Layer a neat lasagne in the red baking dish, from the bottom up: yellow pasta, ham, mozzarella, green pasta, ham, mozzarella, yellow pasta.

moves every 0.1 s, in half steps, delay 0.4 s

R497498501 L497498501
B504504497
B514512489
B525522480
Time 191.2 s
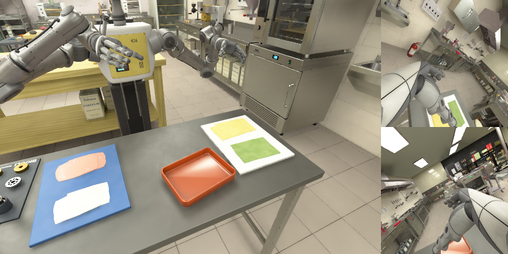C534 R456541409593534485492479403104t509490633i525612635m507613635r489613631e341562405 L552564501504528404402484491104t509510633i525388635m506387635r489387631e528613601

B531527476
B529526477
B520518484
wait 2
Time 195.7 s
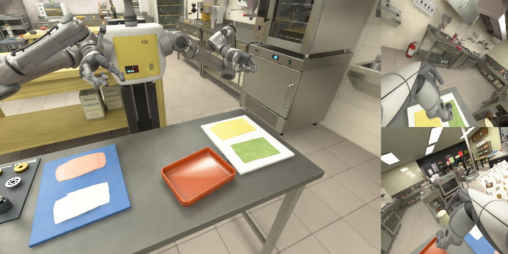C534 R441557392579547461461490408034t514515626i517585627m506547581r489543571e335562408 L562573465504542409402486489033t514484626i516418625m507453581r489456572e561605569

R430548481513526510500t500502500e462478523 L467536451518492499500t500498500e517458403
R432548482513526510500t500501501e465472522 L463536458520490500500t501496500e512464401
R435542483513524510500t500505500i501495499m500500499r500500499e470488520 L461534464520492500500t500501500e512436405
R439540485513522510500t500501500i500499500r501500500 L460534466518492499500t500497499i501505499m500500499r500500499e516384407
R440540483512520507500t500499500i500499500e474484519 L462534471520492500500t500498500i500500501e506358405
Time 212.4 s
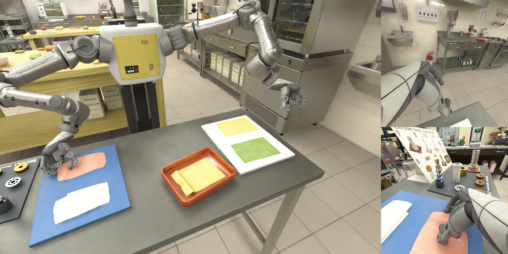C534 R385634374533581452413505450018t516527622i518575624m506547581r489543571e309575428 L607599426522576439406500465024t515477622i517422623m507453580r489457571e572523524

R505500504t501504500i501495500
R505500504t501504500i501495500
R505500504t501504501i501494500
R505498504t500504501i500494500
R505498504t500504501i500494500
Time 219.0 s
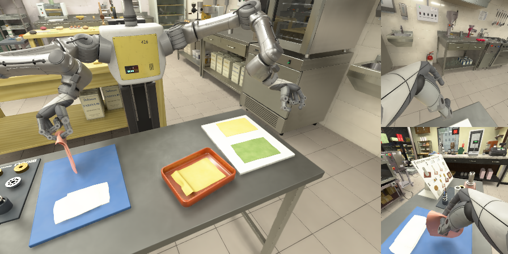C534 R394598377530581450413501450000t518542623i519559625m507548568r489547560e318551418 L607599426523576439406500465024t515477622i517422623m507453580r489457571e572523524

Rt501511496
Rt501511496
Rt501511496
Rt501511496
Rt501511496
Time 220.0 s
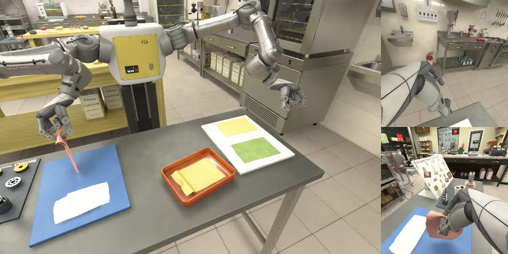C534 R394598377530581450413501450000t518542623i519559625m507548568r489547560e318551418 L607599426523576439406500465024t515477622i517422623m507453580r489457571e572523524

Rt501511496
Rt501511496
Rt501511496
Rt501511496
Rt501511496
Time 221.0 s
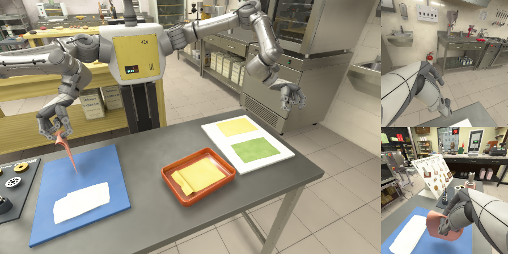C534 R394598377530581450413501450000t518542623i519559625m507548568r489547560e318551418 L607599426523576439406500465024t515477622i517422623m507453580r489457571e572523524

R563502542500502500500t501511496e594472458
R563502542t501511496e599458462
R561502541t501511496e602452470
R553508538t501511496e596462478
R543516531500502500500t501511496e583480483
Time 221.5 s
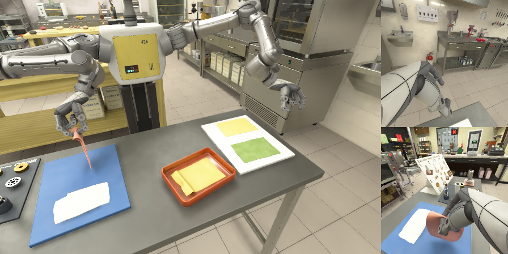C534 R406599384529581449413501451000t518542623i519559625m507548568r489547560e332548409 L607600426523576439406500465024t515477622i517422623m507453580r489457571e572522524

R515528515t501511496e543486492
R481536494t501511496e503478503
R454540480t501511496e474470511
R444538474t501511496e466468514 L495494502500500500500
R442538473t501511496e455482513
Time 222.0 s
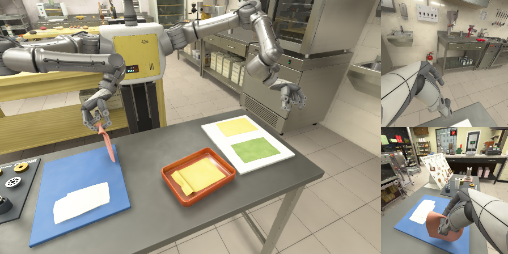C534 R421601394528581448412500453000t518542623i519559625m507548568r489547560e357538401 L607599426522576439406500465024t515477622i517422623m507453580r489457571e572522524

R444538474502500501500t501511496e453502513
R446540475t501511496
R447538475t501511496
R450540479t501511496 L497498501
R454538480t501511496
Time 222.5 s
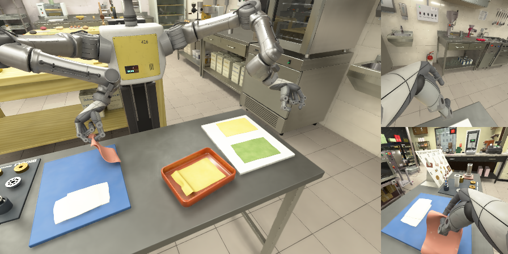C534 R412612389528580448412500453000t518542623i519559625m507548568r489547560e352532404 L607599426522576439406500465024t515477622i517422623m507453580r489457571e572522525

R458534482t501511496
R468528484t501511496
R480516491t501511496
Rt501511496
Rt501511496
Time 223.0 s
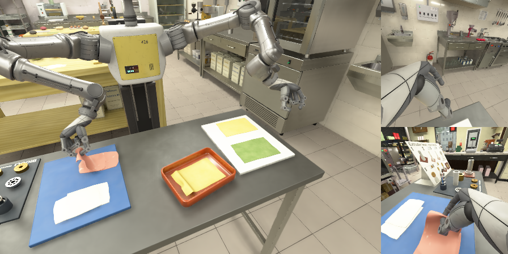C534 R398623382528581448412500453000t518542623i519559625m507548568r489547560e340536407 L607599426522576439406500465024t515477622i517422623m507453580r489457571e572522525

Rt501511496
Rt501511496
Rt501511496
Rt501511496
Rt501510496i502489494
Rt500503497i501497496m500500502r500498503
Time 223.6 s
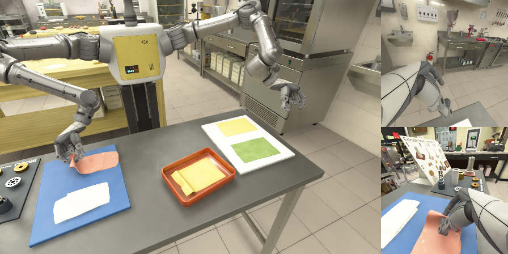C534 R394627380528581448412500453000t518542623i519559625m507548568r489547560e336538408 L607599426522576439406500465024t515477622i517422623m507453580r489457571e572523525

Rt498490499i499510498m500499508r500497507
Rt497483500i498518499m500500508r501496508
Rt497482500i498518500m500499505r500498507
Rt499490500i499510500m500500502r500500505
Rm500499505
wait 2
R497498501
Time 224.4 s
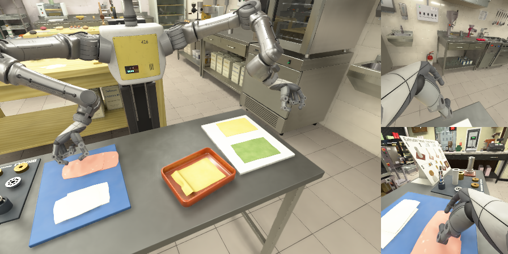C534 R394627380528581448412500453021t516525622i517577623m507547576r489543569e336538408 L607599426522576439406500465024t515477622i517422623m507453580r489457571e572523525

R497496501
R496498500
R492500499
R486500496
R485498494
R483498493
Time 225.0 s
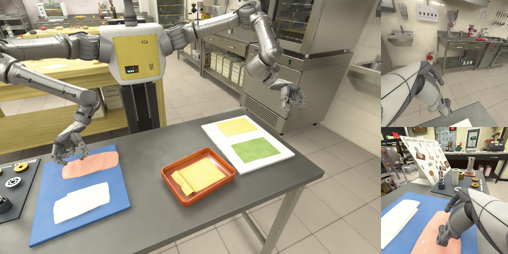C534 R394627380528581448412500453022t515524622i517578623m507547580r489544571e336537409 L607599426522576439406500465024t515477622i517422623m507453580r489457571e572523525

R483498493
R487498495
R492498499
R496498500
hold
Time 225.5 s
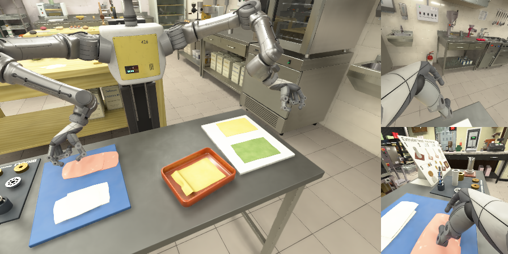C534 R391627378528581448412500453022t515524622i517578623m507547580r489544571e333537410 L607599426522576439406500465024t515477622i517422623m507453580r489457571e572523525

hold
R495504502500510500500t500498500i500501500
R493512501500518500500
R496518500500518500500
R495522502499514502500
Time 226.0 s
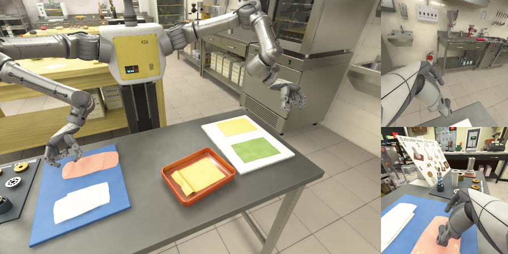C534 R389627377528581448412500453022t515524622i517578623m507547580r489544571e331536411 L607599426522576439406500465024t515477622i517422623m507453580r489457571e572523525

R495524502499508502500
R497520501e515512491
R499516502e514508493
R499512502
R497508501
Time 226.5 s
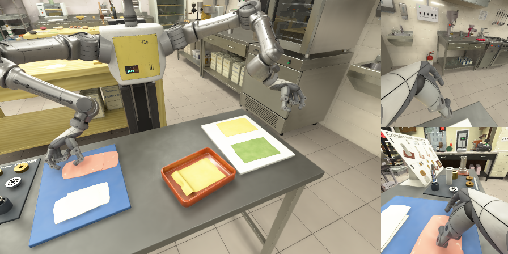C534 R387631377520581445406500465025t515522622i517579623m507547580r489544571e335540408 L607599426522576439406500465024t515477622i517422623m507453580r489457571e572523525

R497508501500500500500
hold
Rt500499502
Rt500501502i500499500
R499506502t500504501i500495500
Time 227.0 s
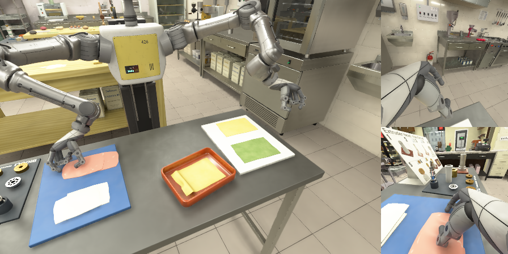C534 R388634377521581445406500465024t515523621i517579623m507547580r489544571e337542407 L607599426522576439406500465024t515477622i517422623m507453580r489457571e572522525

R503504503
R505504504t501504501i501495500
R503504503t501504501i501495500
R504504502
R504504502t500503501i500496500
R506504502t500503501i500496500
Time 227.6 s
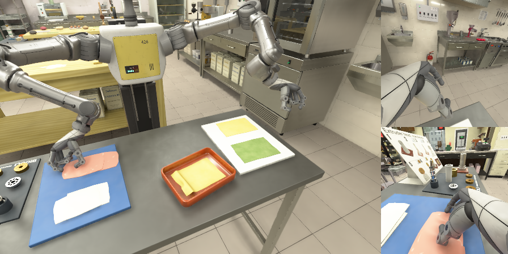C534 R388634378521581445406501465019t516526621i517575623m507547580r489544571e337542407 L607599426522576439406500465024t515477622i517422623m507453580r489457571e572523524

R506504502t500503501i500496500
R506504502t500503501i500495500
R506504502t500503501i500495500
R504504502t500502501i500495500
R504504502t500502501i500495500
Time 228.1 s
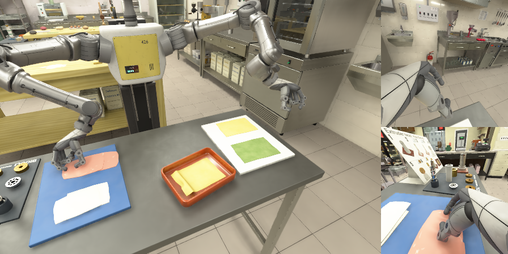C534 R390634378521581445406500465009t517532621i518569623m507547580r489544571e339543406 L607599426522576439406500465024t515477622i517422623m507453580r489457571e572523524

R506502501t500502501i500495500
R506502501t500502501i501495500
Rt500502502i501495500
Rt500502501i501495499
Rt500502501i500495499
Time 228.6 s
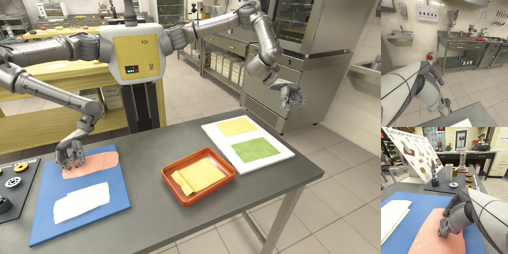C534 R391634379520581445406500465000t518538621i519562624m507547580r489544571e340544406 L607599426522576439406500465024t515477622i517422623m507453580r489457571e572523524

Rt500503501i500495499
R498500499
R497488501t501504500
R499470502t501505500i501496498
R504450502t501506500
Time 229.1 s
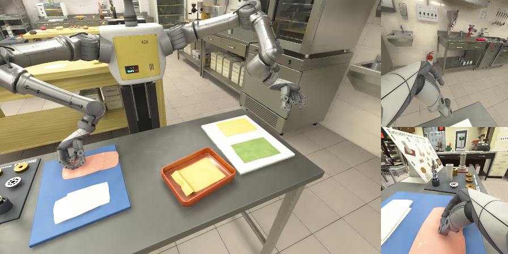C534 R392634379520581445406500465000t518543622i520556624m507547580r489544571e341544405 L607599426522576439406500465024t515477622i517422623m507453580r489457571e572523525

R506434502t501506500
R510418502t501504498
R516404503501500498500t500502498i500499498m500500499r500500499
R519400502e496440516
R519404502t501505498i501495497m500500498r500500498
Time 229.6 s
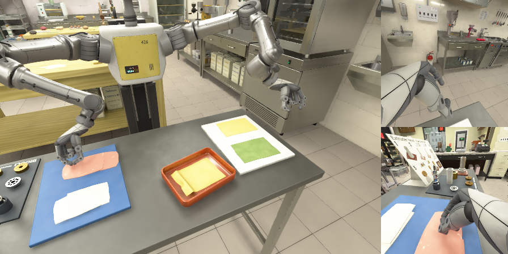C534 R393627379520581445406500465000t518544624i520556625m507547580r489544571e340540406 L607599426522576439406500465024t515477622i517422623m507453580r489457571e572523525

R516426503m500500497r500500497
R510452502m500500497r500500497
R503476499t501503499i501496498m500500497
hold
Ri500497498
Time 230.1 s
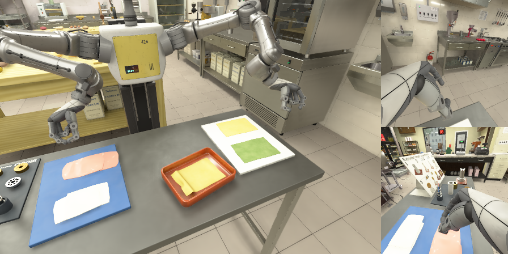C534 R398602379521581445406501465000t519545623i520557624m507547579r489544570e337526411 L607599426522576439406500465024t515477622i517422623m507453580r489457571e572522525

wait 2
Rr500501499
Rm500500499
R497502503t500501499i501499499
R493508501t498490500i499509500m500500501r500499502
R489520500501500498500t496478501i497521500m500499503r500499504
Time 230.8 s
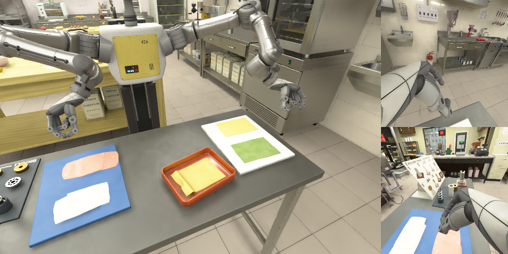C534 R399598379521581445406501465000t519545623i519557624m507547575r489544567e337522412 L607599426522576439406500465024t515477622i517422623m507453580r489457571e572522525

R482534497t496475500i497521500m500499504r500499505
R476548496501498498500i498517499m499500504r500500503
R472558495i499508499 L497498501
R469562496500498496500t500498499
R470562494500498496500
R474558495502498496500i500499500
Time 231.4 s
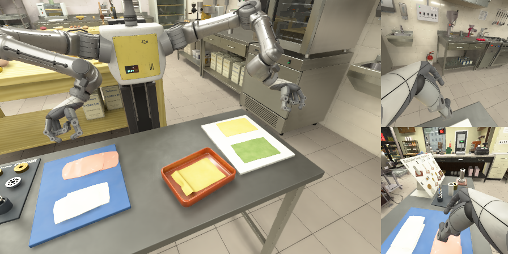C534 R397602379521581446406501465018t516526623i517575624m507546578r489543570e335525412 L607599426522576439406500465024t515477622i517422623m507453580r489457571e572522525

R483552499501498498500e502522494
R491546501t500501500
R497542501
R497540501
R497536501
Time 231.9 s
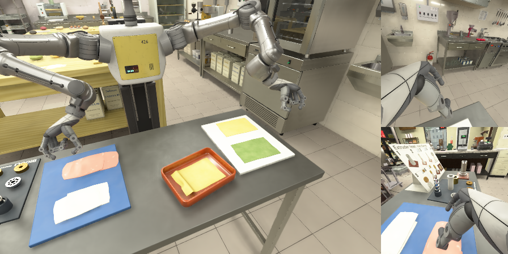C534 R390619377525581447407504463030t515519622i516583624m506547580r489544571e331533412 L606599426522576439406500465024t515477622i517422623m507453580r489457571e572522525

R497528503
R498520504
R499514502
R499510502
R499508502
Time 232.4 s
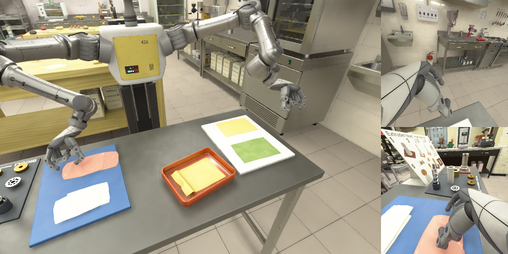C534 R389630376525581447407504463029t515520622i516582624m506547580r489544571e333539409 L607599426522576439406500465024t515477622i517422623m507453580r489457571e572523525

hold
hold
R501504503t500500501i500499500
R505504504t500504501i500495501
R507504505
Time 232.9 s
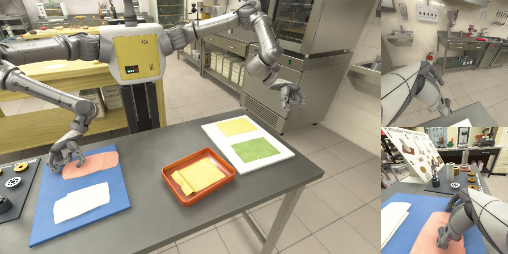C534 R389634377525580446407504463028t515520621i517582623m506547580r489544571e334542409 L607599426522576439406500465024t515477622i517422623m507453580r489457571e572523525

R507504505t500503501i500496501
R507504505t500503500i500495500
R507504503t500503501i500495500
R507504503t500503501i500495500
R505502504t500503501i500495500
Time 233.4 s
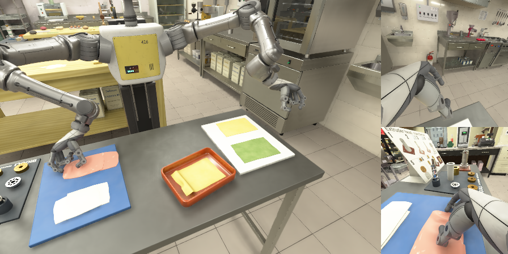C534 R390634377525581446407504463022t515524622i517578624m506547580r489544571e335542408 L607599426522576439406500465024t515477622i517422623m507453580r489457571e572523524

R506502502t500503501i500495500
R506502502t501503501i501495500
R506502502t501503501i501495500
R507502503t500503501i500495500
R507500503t500503501i500495500
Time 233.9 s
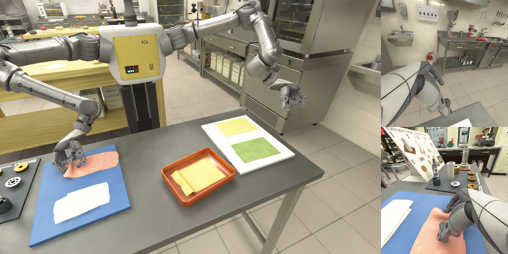C534 R391634378525581447407505463012t517531621i518572624m506546580r489544571e337543407 L607599426522576439406500465024t515477622i517422623m507453580r489457571e572523524

R506500502t500503501i500495500
R506500502t501503501i501495500
R506500502t501503501i501494500
R504500502t501503501i501494500
Rt500503501i500494500
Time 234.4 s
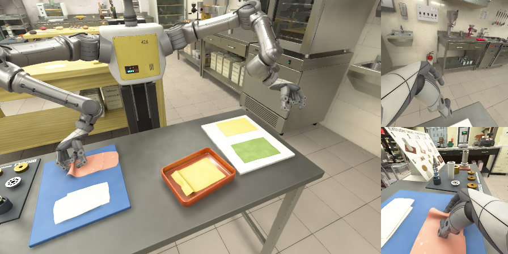C534 R393634379525581447407505463002t518538621i518566624m506546580r489544571e338543407 L607599426522576439406500465024t515477622i517422623m507453580r489457571e572523524

Rt500503501i500493499
Rt500501500i500498498
Rt500504499i501493497m500501500r500500499
R500500500t501507497i502490495m500500497r500500497
R500488500t501510497i503487494
R500470500t501510497m500500496r500500497
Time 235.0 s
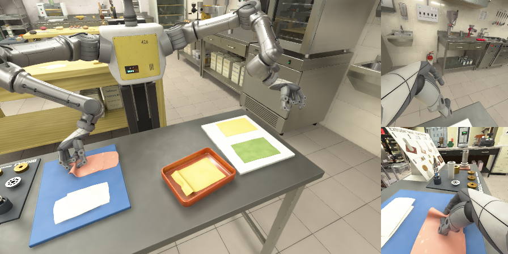C534 R394634379525581447407504463000t518542622i519561625m506546580r489544571e339544406 L607599426522576439406500465024t515477622i517422623m507453580r489457571e572523524

R501450503499500502500t500507498i501491496m500500497r500500497
R505436504t500504499i499493497m501500497r500500497
R512420503499500502500i500492496m500500497r500500497e503450508
R517406501498500504500m500500497r500501497
R522400500t501506498m500501497
R521404502499500502500t501507497i502491495m500501497r500501498
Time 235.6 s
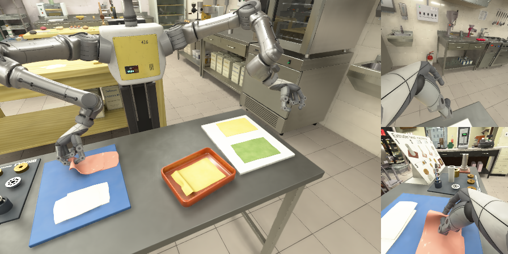C534 R394627379525581447407504463000t518543622i520560625m507547575r489544567e338540407 L606599426522576439406500465024t515477622i517422623m507453580r489457571e572523525

R514424502t501508497i502490495r500501498
R508448501499500502500t501509497i502489494m500501498r500501498
R504474502t501509497i502488494m500501498r500501498
Rt501509497
Rt501508497i501490495r500501499
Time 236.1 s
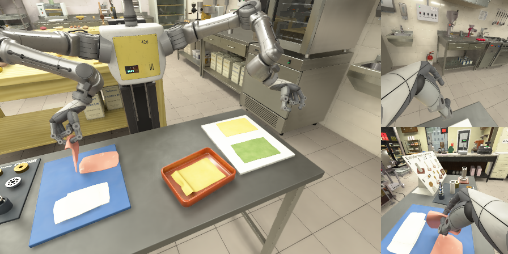C534 R399602379523581446407501463000t518543622i520560625m507548570r489545563e337526410 L607599426522576439406500465024t515477622i517422623m507453580r489457571e572523525

Rt500505498i499493496
Rt500504499i499494497m500500501r500500501
R499498502m500499502r500499502
R510498502
R527498503m500500502
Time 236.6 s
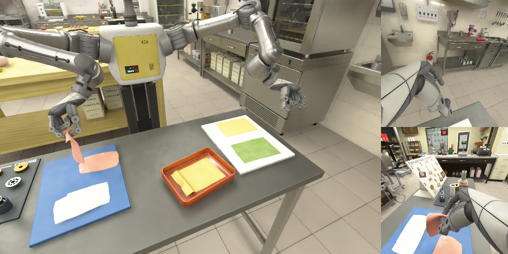C534 R400598379522581446407501463000t518543622i521559625m507549568r489546560e337523411 L607599426522576439406500465024t515477622i517422623m507453580r489457571e572523525

R555498504498498499500r500500501
R581498504498496499500
R598498505500494500500m500500501e599504471
R604498505500494500500e612486478
R603498507500494500500t501506498i502492496e612482487
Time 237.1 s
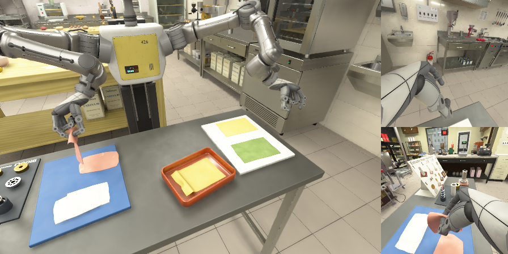C534 R405597380523581446407501462000t518542623i519559625m507548570r489546562e340523410 L606599426522576439406500465024t515477622i517422623m507453580r489457571e572523525

R605498508500494500500i501493496e612488493
R603498507501494498500m500500499e608486502
R602498506499494497500t500507498i501492496r500500499e602490506
R602498506498492499500t501508497i502491495m500501498r500501498
R602498506500492500500t501509497i502490495m500501498
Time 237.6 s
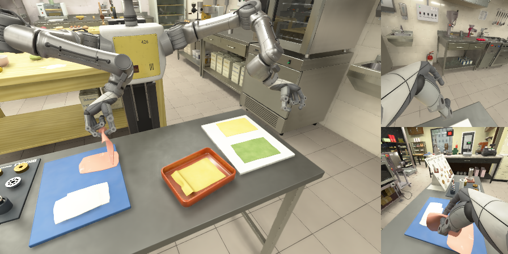C534 R432598381525581447409500458000t518542622i519559625m507548571r489546563e367522404 L607600426522576439406500465024t515477622i517422623m507453580r489457571e572522524

R602498506501494498500t501510496i502489494
R602498505499494497500t501510496m500500499r500500499
R602496505499494497500t501510496
R602496506499492497500t501510496
R602498506t501510497
